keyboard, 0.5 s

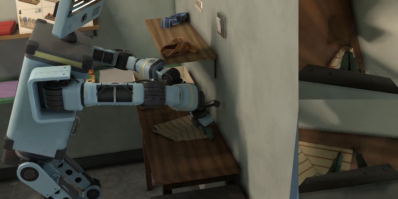R 192 978 1553, 28 95 14, 45 0 -89, 38. L 153 957 1733, 52 80 -29, 69 -59 -41, 2. Base. Camera 994, -3 45 89, 100 8 0

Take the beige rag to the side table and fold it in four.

R> a3 f1 w6 x17
